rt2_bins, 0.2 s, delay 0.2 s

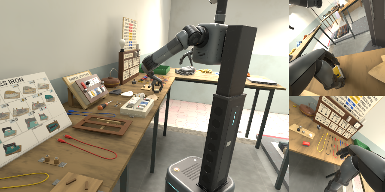R 541 -302 231, -2 0 -100, 94 34 -2, 96, tips 17 -13 122, 29 106 123, 6 107 125, -18 107 121. L 476 112 31, 0 0 -100, 34 94 0, 42, tips 17 -15 124, 26 -74 125, 6 -74 125, -13 -40 67. Base. Camera -713 1159 463, 76 -58 -30, -60 -80 6

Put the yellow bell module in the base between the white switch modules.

0 128 128 128 128 128 128 0 128 128 128 128 128 128 128 128 128 128 128 128 128 128 139 128 128 128 188 128 127 128 128 130 128 128 130 128 128 128 126 128 128 128
